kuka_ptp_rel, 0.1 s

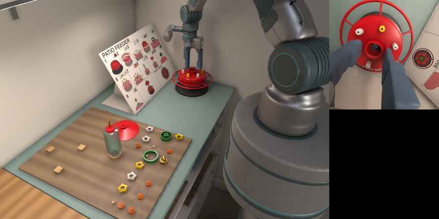R joints 38 49 93 0 39 49, 497 -370 121, -1 1 -100, 100 3 -1, 46. Torso joints 338. Base. Camera 64 645 694, 39 -69 -61, -88 -48 -1

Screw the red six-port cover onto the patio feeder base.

PTP_REL {A1 -0.16, A2 -0.41, A3 0.86, A4 0.12, A5 -0.51, A6 -10.78}
